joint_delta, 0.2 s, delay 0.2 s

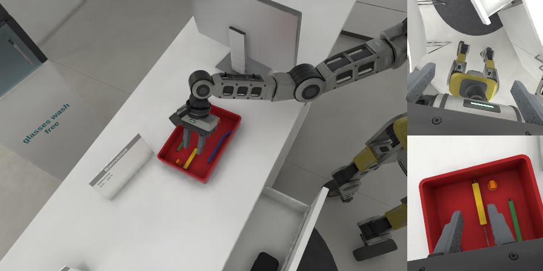R joints 74 0 16 35 7 -90 -51, 689 -201 1043, 34 34 -88, 70 -71 0, 36. L joints 158 21 -104 89 -28 104 -112, 273 60 1360, 0 0 -100, 0 -100 0, 110. Torso joints 465. Camera 658 225 1836, -1 -50 -87, -96 26 -14

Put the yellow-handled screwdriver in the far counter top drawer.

R497501501487503519500500
